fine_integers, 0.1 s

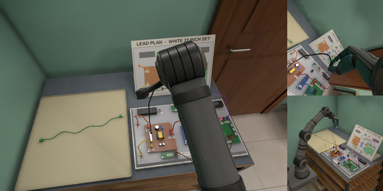R 521 36 1234, 2 -23 -97, 100 -2 3, 6, tips 13 26 104, 13 51 105, 5 38 53. Base. Camera 229 149 1601, 58 -7 -81, -12 -99 0
52150,3592,123363,21132,20626,-2184,601,1306,2567,10447,1296,5087,10544,532,3769,5311,0,0,0

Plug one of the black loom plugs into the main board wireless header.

52518,2320,123337,21269,20489,-2207,0,1396,3864,10051,1472,3792,10149,529,3776,5312,0,-4,0
